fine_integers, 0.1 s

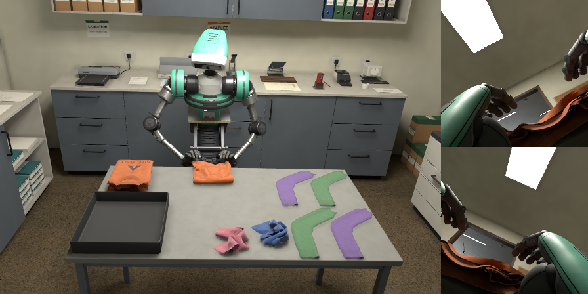R 543 -71 14, 96 28 -5, 5 1 100, 67, tips 15 6 125, 20 87 125, 4 89 125, -12 89 122, -27 89 109. L 547 60 14, 96 -27 -4, -4 0 -100, 71, tips 15 -3 125, 21 -88 126, 4 -90 125, -12 -89 122, -27 -89 109. Base. Camera 2385 -74 1012, -90 6 -44, 5 100 3
54265,-7097,1372,10945,14517,13897,6712,1548,589,12459,2047,8720,12532,413,8882,12527,-1248,8875,12192,-2722,8883,10886,54705,6003,1406,-10983,14434,-13936,7088,1511,-319,12459,2086,-8814,12561,429,-8999,12549,-1218,-8943,12184,-2719,-8871,10891,0,0,0

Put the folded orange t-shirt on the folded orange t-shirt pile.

54280,-7098,1894,11122,14716,13767,5945,1548,989,12459,2147,8220,12532,413,8382,12527,-1248,8475,12192,-2722,8383,10886,54721,6002,1937,-11131,14587,-13841,6305,1505,-792,12454,2086,-8414,12561,429,-8499,12549,-1222,-8580,12188,-2720,-8522,10960,-11,1,0
